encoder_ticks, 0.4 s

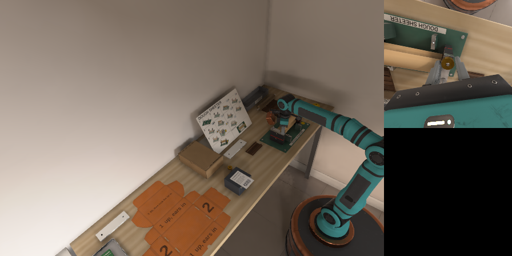R joints 34 -12 109 0 83 -40, 455 -261 125, 0 0 -100, -10 99 0, 33. Base. Camera 349 1047 1269, 39 -66 -64, -90 -41 -13
2430,1913,3286,2048,2996,1597,33,0,0,2048

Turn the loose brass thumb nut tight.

2432,1912,3287,2051,2993,1217,33,0,0,2048
